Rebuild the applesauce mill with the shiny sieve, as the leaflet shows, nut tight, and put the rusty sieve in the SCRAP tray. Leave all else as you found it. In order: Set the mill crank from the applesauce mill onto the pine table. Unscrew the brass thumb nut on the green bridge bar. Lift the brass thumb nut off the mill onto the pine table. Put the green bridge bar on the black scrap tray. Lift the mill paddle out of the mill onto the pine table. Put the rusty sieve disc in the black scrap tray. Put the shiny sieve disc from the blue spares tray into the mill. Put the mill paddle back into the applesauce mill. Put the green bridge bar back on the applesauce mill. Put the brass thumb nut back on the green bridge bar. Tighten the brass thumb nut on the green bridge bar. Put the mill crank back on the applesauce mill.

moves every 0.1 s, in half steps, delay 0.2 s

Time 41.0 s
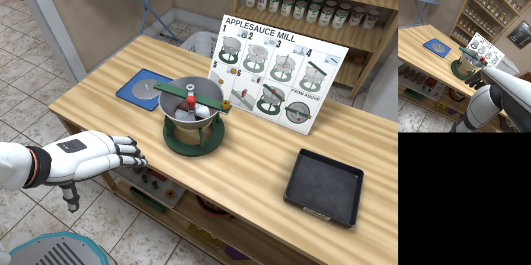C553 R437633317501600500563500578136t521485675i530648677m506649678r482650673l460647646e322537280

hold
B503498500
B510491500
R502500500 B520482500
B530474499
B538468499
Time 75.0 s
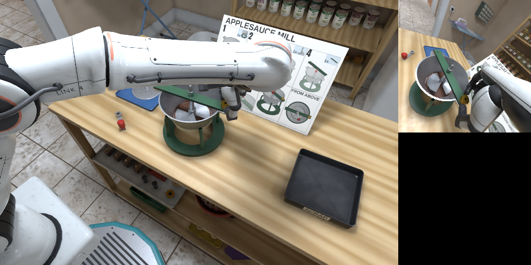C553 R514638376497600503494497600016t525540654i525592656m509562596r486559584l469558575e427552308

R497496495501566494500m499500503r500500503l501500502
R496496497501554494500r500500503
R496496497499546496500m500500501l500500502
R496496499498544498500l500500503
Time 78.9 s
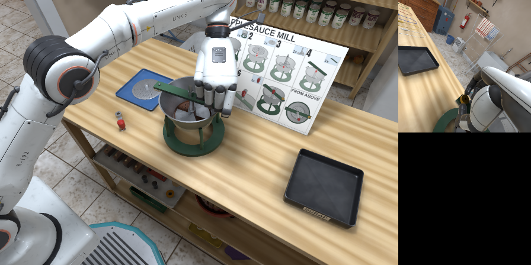C553 R512638375500600496495496400015t525541654i524593657m509562605r486557594l470555585e433573341

R498496498500492500500t500498500i500500499
R498498498500488500500t500502498i500495497m500500499r500500498l500501499
R498498498502486500500t500508496i501490495m500500495r500500496l501500496
R498498498502480500500t501510496i502488495r500500496l501501496
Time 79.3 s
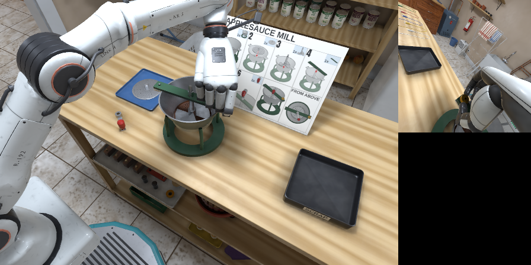C553 R512638375500600496502496400011t525544654i525589657m509562605r486557594l470555584e431571340

R498496498500472500500t501510496i502488495m500500495r500500496l501501496
R498494498500454498500m500500496r500500496l501501496
R501494496500436498500t501512496i502487495m500500496r500500496
R501494496500428498500m500500496r500501496l500501497
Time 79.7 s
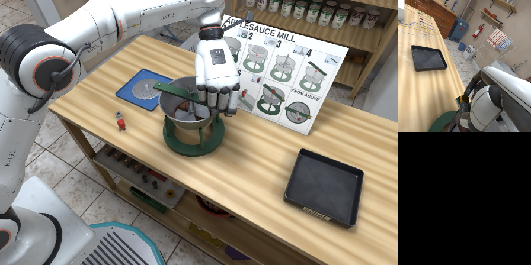C553 R512638375500600496521496402007t525546653i525587655m509562599r486557589l470557580e428566337

R500496498500424498500m500500496r500501496l500501497
R500496498502422498500t501512495m500500496r499501496l500501497
R500496498502422500500m500500496r499501497l500501497
R500496498500422500500
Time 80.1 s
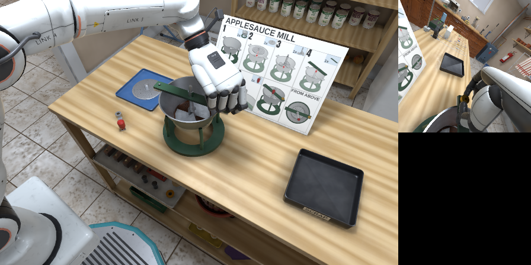C553 R512638375502600497569496428007t525546654i525586656m509562594r486557584l470558575e415552327

R500496498502422498500m500501497r500502498l500501498
R500496498502424498500
R500498500502424498500
R500498500502436498500i503486494m500501500r499502499
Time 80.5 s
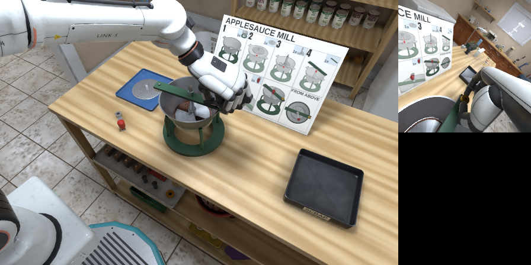C553 R512638374503600498598497479007t524546653i525586656m509563590r486559580l469559573e405543313

R498498500504448501500
R498498500504454501500
R498498500502460500500
R498498500502462500500
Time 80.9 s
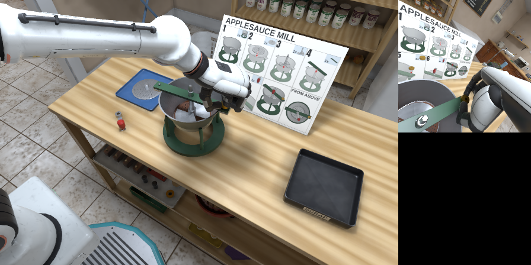C553 R513638375503600500597497525007t524546653i526587656m509564589r485561580l469559572e401540305

R498498500502464500500
R498498500502464500500
R498498500502464500500
R498498500502462502500
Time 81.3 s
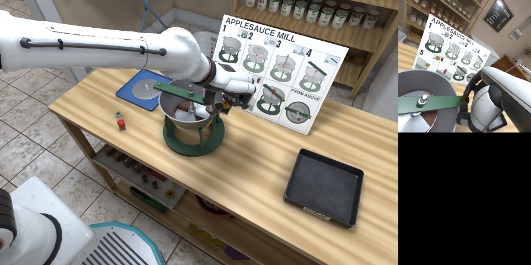C553 R513638375504600501585496552007t524546653i526586656m509564589r485561580l469559572e401540303

R498498500500462502500
R498498500502460500500
R498498502502456500500
R498498502502450502500
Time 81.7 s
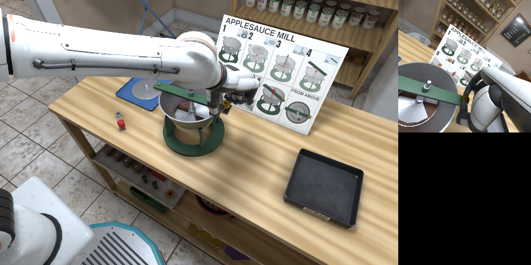C553 R513638375503600502567497574008t524546654i526586656m509564589r485561580l469559572e405541303

R498498500502444502500
R498498500502438502500
R498498502500430502500t503513495
R496498501500424502500
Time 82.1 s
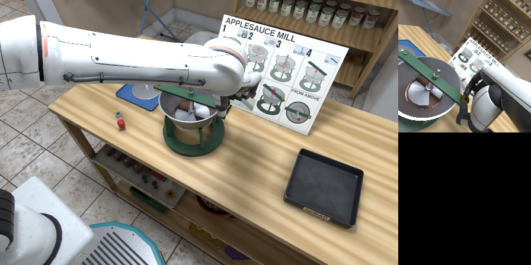C553 R514637375502600504533496594008t524546654i526586657m509564589r485561580l469559572e413544304

R496500501500422502500
R496500501500422502500
R496498499499422504500
R494500499499426504500
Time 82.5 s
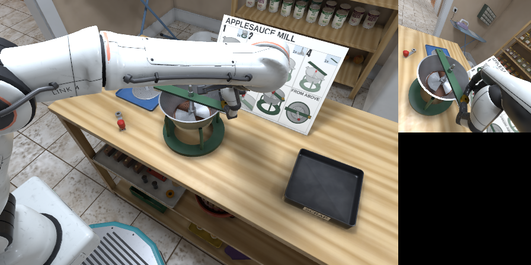C553 R514637376501600504475496597008t525546654i526586657m509564589r485561580l469559572e429553308

R494500499497430504500
R494500499495438503500
R496500499495460503500
R496500499
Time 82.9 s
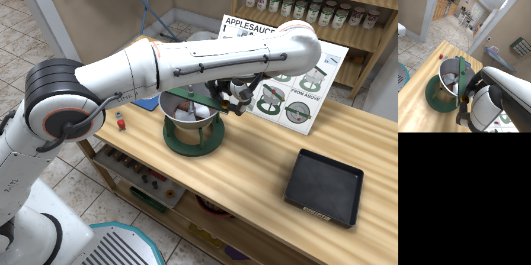C553 R513637376498600504428496569008t525546654i526586657m509564589r485561580l469559572e444568316

R496500497498498502500
hold
hold
R498498500500500500500
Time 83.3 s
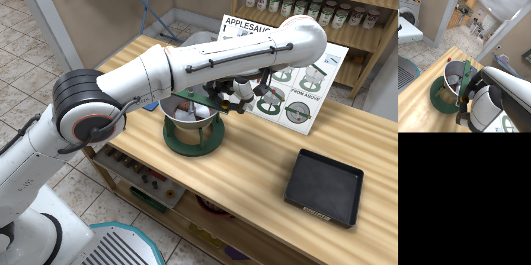C553 R513637376497600503420496560008t525546654i526586657m509564589r485561580l469559572e449576320

hold
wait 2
Rt502512495i502488493
R496498497500504500500t501506498i501494497
R496498497498508500500t500499500i500500501
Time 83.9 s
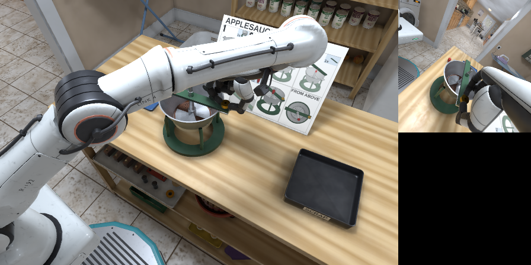C553 R513637377496600503420495560008t525546654i526586657m509564589r485561580l469559572e449576320

R496498497498512500500i500501500
R496498497500518498500t500499500i500501500
R499498496500538498500t501499500i500502500r501500500l499500500
R499496496500558498500t501497500i500503500
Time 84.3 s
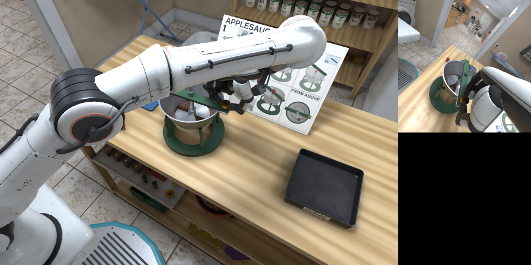C553 R513637376496600502423496564011t525543654i526587657m509564589r485561580l469559572e448575319

R498494498502568498500t500496500i499504500
R500494498503576496500
R501496496503580496500t499500500i499502500m500499506r500500504l500500503
R499496496503584496500m500499508r499498505l502497507
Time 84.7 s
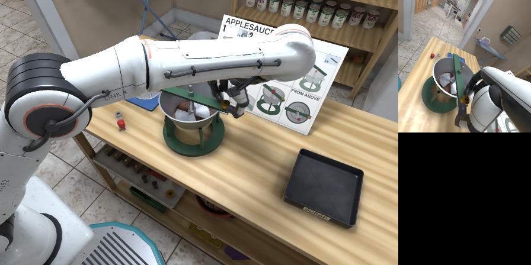C553 R513637376497600502453496588015t525541654i526590657m509564589r486561580l468559572e439562313

R497496495501586494500m500500508r499497510l503496506
R496496497501580494500m500500508l502498506
R496496497501574494500m500499507r500501505l500500504
R497496495501564494500m500499506r500500503l500501504
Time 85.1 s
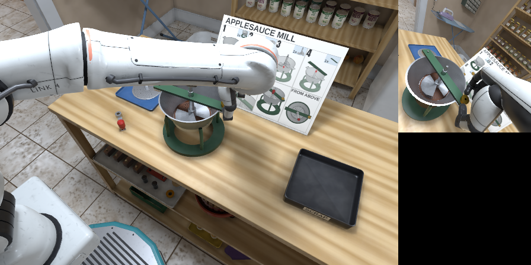C553 R514637376498600503513497599016t525540654i525592657m509563597r486558586l469556578e422548306

R496494497499552496500r500500503l500500503
R498496498499546496500r500499502
R498498500499544496500r500499502l501499501
R496498497499542496500r500499501
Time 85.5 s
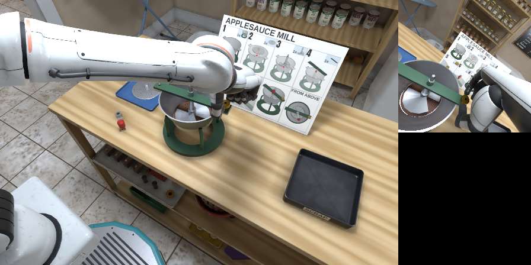C553 R513637375500600503558497581015t525541654i525592657m509562605r486558592l469556583e408542303

R496496499498538498500
R498496500498536498500
R498498500498536498500
R498496500498536498500
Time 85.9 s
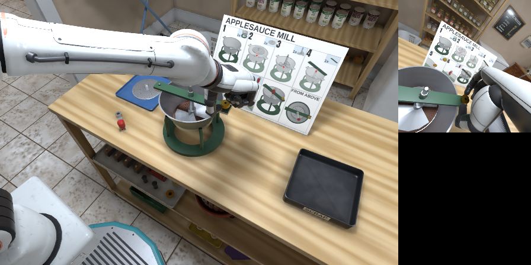C553 R513637375502600503580497559015t525541654i525592657m509562605r486557594l470555584e403540303

R498496500498538498500
R498498500498540498500
R498498500498542498500
R498498500498544498500
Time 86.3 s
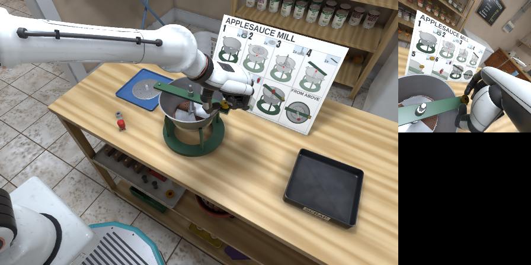C553 R513637375503600502594497535015t525541654i525592657m509562605r486557594l470555584e400540304

R498498500498558500500
R498498500498576500500
R498498500496584497500
R498498502496588497500
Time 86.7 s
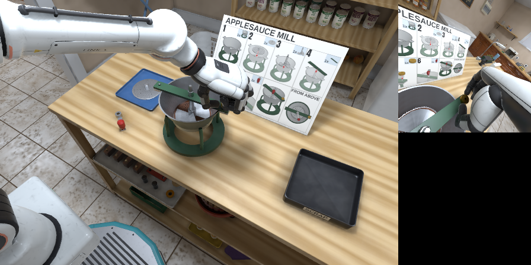C553 R513637374503600501600497505015t525541654i525592657m509562605r486557594l470555584e401541308

R498500502496588499500
R498500502496586501500
R498502502498580502500
R498502502498578502500
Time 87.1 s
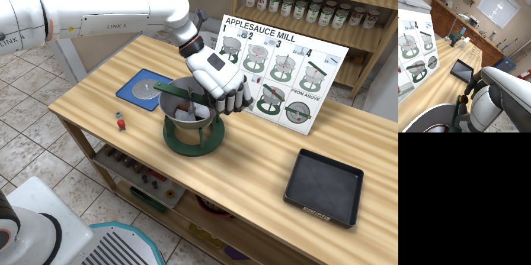C553 R512637374504600499578496437015t525541654i525592657m509562605r486557594l470555584e410547321

R498504500498574502500
R500504500498568502500
R500504498500560502500
R498504500500550502500
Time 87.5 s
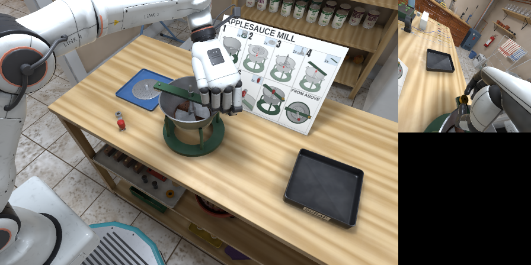C553 R512637375502600497530496405015t525541654i525592657m509562605r486557594l470555584e423560334

R498502500500528502500
hold
hold
hold
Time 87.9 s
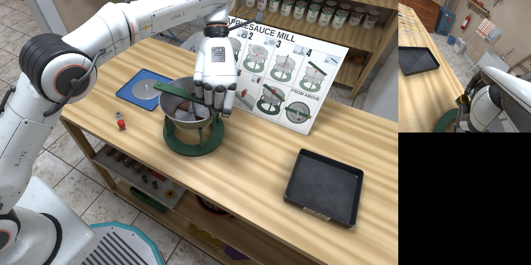C553 R511637376501600496495496400015t525541654i525592657m509562605r486557594l470555584e432572340

R498500498500496500500t500504500i500495499
R498500498500492500500t500505500
R498498498500490500500i501495500
R500498498500490500500t500498500i500499500
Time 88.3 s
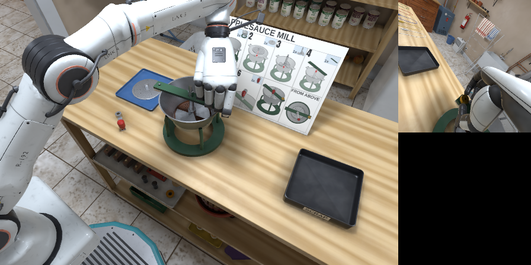C553 R511638375500600496496496400014t525541654i525591657m509562605r486557594l470555584e432572340

R500498498500490500500t500503498i501495497m500500498r500500498l500500499
R498498498500488500500t501509496i502490495m500499495r500500496l501500496
R498496498500480500500t501511496i502489495r500500496
R498496498500472500500t500505499i500494498m500500495r500500496l501501496
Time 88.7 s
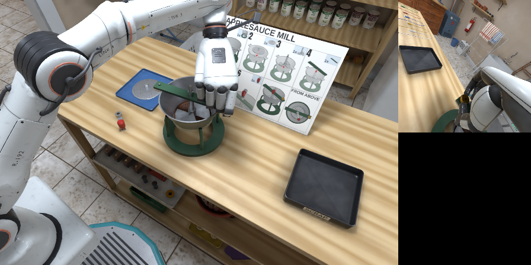C553 R512638375500600496503496400010t525543654i525588656m509562605r486557593l470555584e431570339

R500494498500454500500t500506499i500493498m500500495r500500496l501501496
R500496498502438498500t500508498i501491497r500501496
R501496496502428498500t501510496i502490495m500500496r500501496l500501497
R500496498500422498500t501511495i502488494m500500496r500501496l500501497
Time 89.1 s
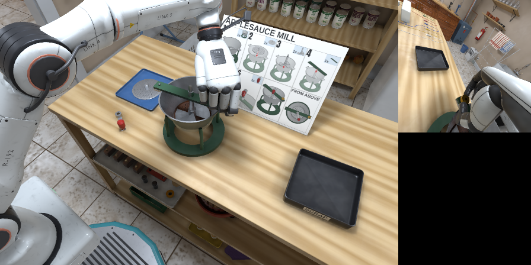C553 R512638375500600495527496404008t525545654i525587656m509561598r486557588l470556579e425563336

R500496498500420498500t501513495i502487494m500500496r500501496l500501497
R500496498502422498500m500501496r500501496l500501497
R500496498502422500500r499501497l500501498
R500496498502422498500t502512495m500502498r499502498l500501499
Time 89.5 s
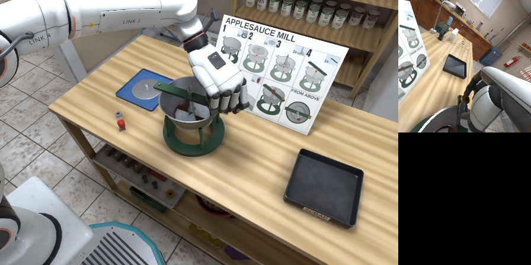C553 R512638375502600496570496428007t524546654i525586656m509561593r486558583l470557575e413549324

R500496498502424498500
R500496498502426500500
R500498500502436500500r500502499l500501500
R500498500504448499500
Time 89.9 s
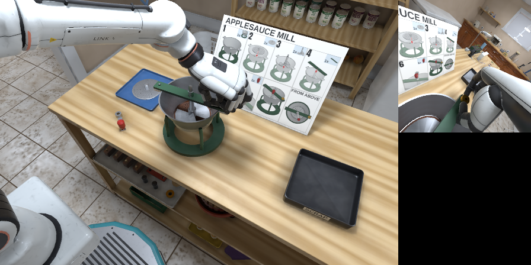C553 R513638375503600498599497486008t525546654i525586656m509563589r486560580l469559573e403542311

R500498500504454499500
R500498500502458500500
R500498500502462500500
R500498500502464500500
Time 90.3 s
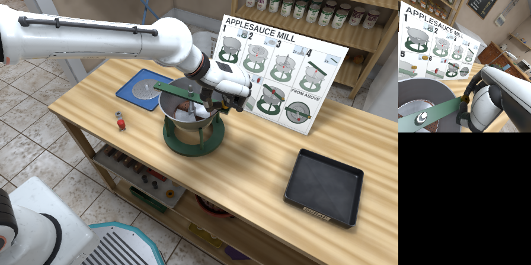C553 R513638375503600500595497530008t525546654i525586656m509564589r486561579l469560572e401540305

R498498500502464500500
R500498500502464500500
R500498500502464500500
R498498500502462500500
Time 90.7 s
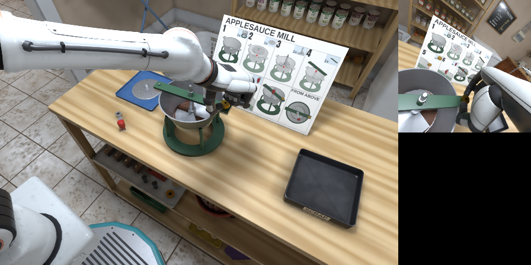C553 R513638375503600501583496556008t525546654i525586656m509564589r486561579l469560572e402540303

R498498500502460502500
R500498500502456502500
R500498500502450500500
R498498500502444500500
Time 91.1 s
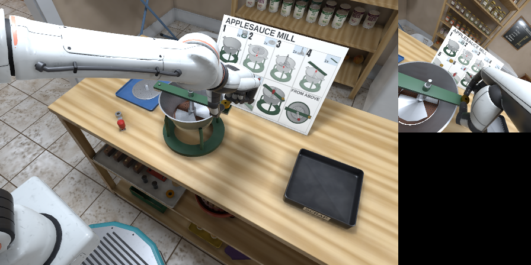C553 R514638375503600503564496577008t525546654i525586656m509564589r486561579l469560572e406541303

R498498502500438502500
R498498502500430502500
R498498502500424502500
R498498500499422504500
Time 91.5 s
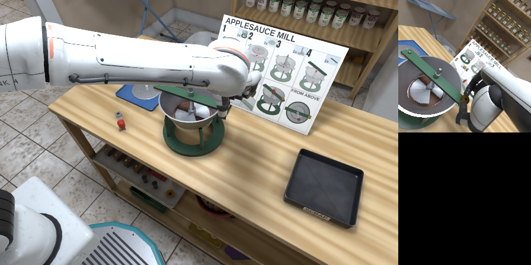C553 R514638376502600504527496596008t525545654i525586656m509564589r486561579l469560572e416545305

R498498500499422504500
R498500500499420504500
R498498500497426504500
R498500500497430504500
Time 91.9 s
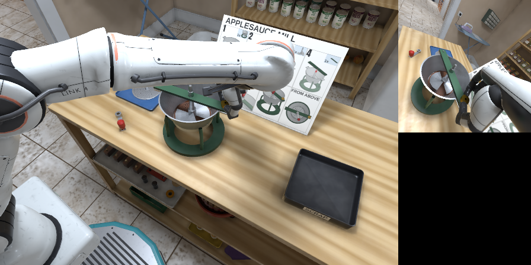C553 R514637376500600504468496595008t525545654i525586656m509564589r486561579l469560572e433556310

R496500499497438504500
R498498500495460503500
hold
R498500498496498501500
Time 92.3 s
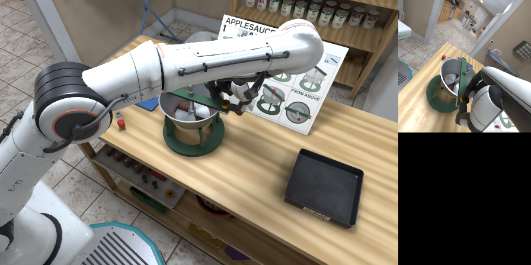C553 R513637377498600505425495566008t526545654i525586656m509564589r486561579l469560572e447572318

hold
hold
R498498498498504500500t499511496i502490495
R498498498500508500500t500504498i501495498
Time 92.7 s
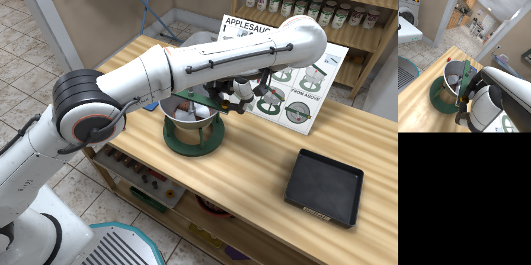C553 R513637377497600503421496561008t526545654i525586656m509564589r486561579l469560572e449576320

R498498498500510500500t500499500i500500501
R498496498500516500500i500501500
R498496498500536500500t501498500i500502500
R499496496500556498500i500502499
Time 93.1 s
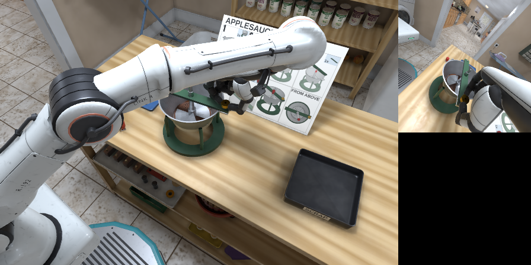C553 R513637376497600503424496564009t526544654i525586657m509564589r486561579l469560572e448574319

R499496496500570498500t500496500i499503500
R499494496502578498500i499503500
R498494498503580496500t500498500i500502500
R496494497501584494500t500501500i500502499m500499506r500499502l500500503
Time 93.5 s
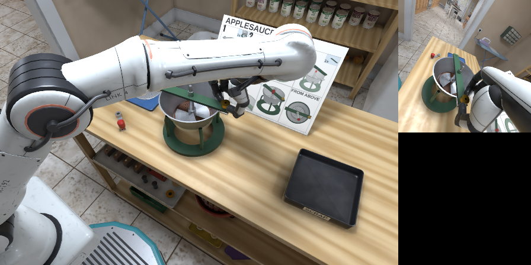C553 R513637376497600502453496588014t526542654i525590657m509564589r486561579l469560572e439562313

R497496495501584494500t499501500m500499508r500497509l501497507
R497496495501580494500i500501500m500500508r500498506l502495506
R496496497501574496500m499500509r500496506l501497506
R496496499501564496500m499499508r500497505l500501504
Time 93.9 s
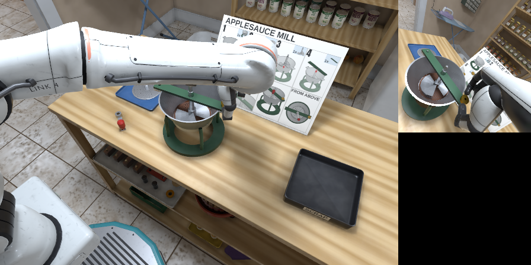C553 R514637376499600503513497599016t526541654i525592656m509562595r486559583l469559576e422548306

R496496497501552494500l500501504
R496498497499546496500r500500503
R496498499499544496500r500501502
R496498499499540496500r500501502l501499501
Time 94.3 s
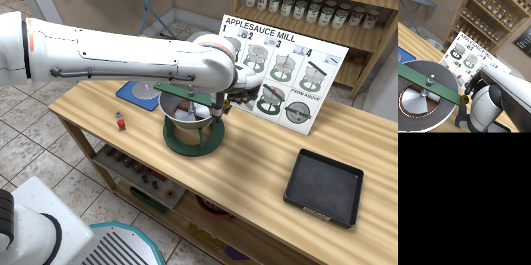C553 R514637375501600504558497581015t525541654i525593656m509561604r486555591l469557582e409542303

R496496499498538498500r500501502
R496496499498536498500
R496498499498536498500
R498498500498536498500
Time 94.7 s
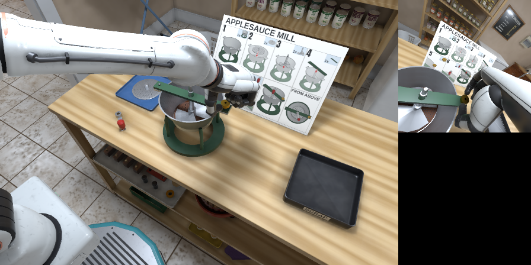C553 R513637375502600503581497559015t525541654i525593656m508561605r486556593l470556584e403540303

R498498500498538500500
R496498499498542500500
R498498500496544497500
R498498500496544497500
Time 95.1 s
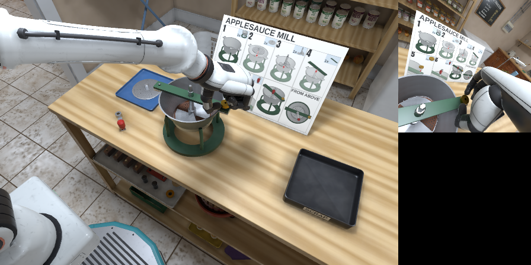C553 R513637375503600503594497534015t525541654i525593656m508561605r486557594l470555584e401540304

R498498500498556500500
R498498500498576500500
R498498500496588499500
R498498502496586499500
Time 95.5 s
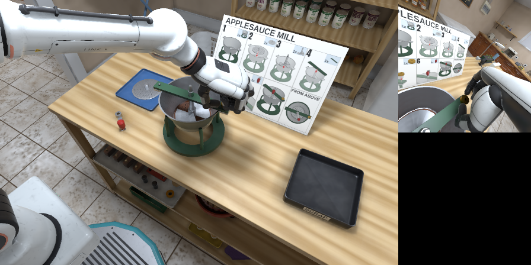C553 R513637375503600501600497498015t525541654i525593656m508561605r486557594l470555584e402541308

R496500501496588499500
R496502501496586501500
R496502501496580501500
R498502500498580502500
